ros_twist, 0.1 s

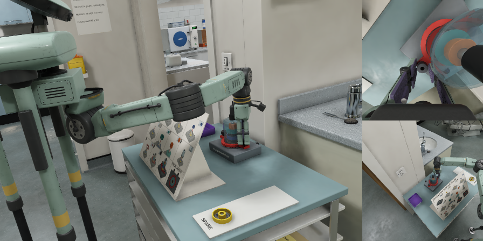R 781 52 86, 0 0 -100, 48 88 0, 28. Base. Camera 383 -971 547, 14 94 -32, 97 -19 -12

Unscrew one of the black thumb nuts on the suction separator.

twist: {linear: {x: 0.000, y: 0.000, z: 0.000}, angular: {x: 0.01, y: -0.01, z: -2.23}}
gripper: {position: 0.039}
cmd_vel: {linear: {x: 0.000, y: 0.000}, angular: {z: 0.00}}
